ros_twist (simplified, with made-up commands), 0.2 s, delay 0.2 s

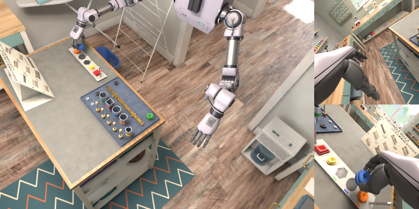R 471 -626 125, 2 -2 -100, 100 9 2, 39, tips 15 20 124, 23 73 125, 5 75 125, -12 43 56, -28 40 51. L 592 425 292, 0 0 -100, -100 0 0, 96, tips 15 12 123, 26 -105 124, 5 -106 125, -16 -106 122, -40 -102 103. Base. Camera 1197 527 1292, -49 -30 -82, -62 78 9

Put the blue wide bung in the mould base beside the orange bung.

right_twist: {linear: {x: 0.000, y: 0.001, z: -0.120}, angular: {x: 0.00, y: 0.00, z: 0.00}}
right_gripper: {position: 0.024}
right_thumb: {thumb_x: 0.003, thumb_y: 0.024, thumb_z: -0.009}
right_index: {index_x: 0.000, index_y: -0.015, index_z: 0.000}
right_middle: {middle_x: 0.000, middle_y: -0.011, middle_z: -0.005}
right_ring: {ring_x: 0.000, ring_y: 0.000, ring_z: 0.000}
right_little: {little_x: 0.000, little_y: 0.000, little_z: 0.000}
left_twist: {linear: {x: 0.000, y: 0.000, z: 0.000}, angular: {x: 0.00, y: 0.00, z: 0.00}}
left_gripper: {position: 0.096}
left_thumb: {thumb_x: 0.000, thumb_y: 0.000, thumb_z: 0.000}
left_index: {index_x: 0.000, index_y: 0.000, index_z: 0.000}
left_middle: {middle_x: 0.000, middle_y: 0.000, middle_z: 0.000}
left_ring: {ring_x: 0.000, ring_y: 0.000, ring_z: 0.000}
left_little: {little_x: 0.000, little_y: 0.000, little_z: 0.000}
cmd_vel: {linear: {x: 0.000, y: -0.002}, angular: {z: 0.00}}
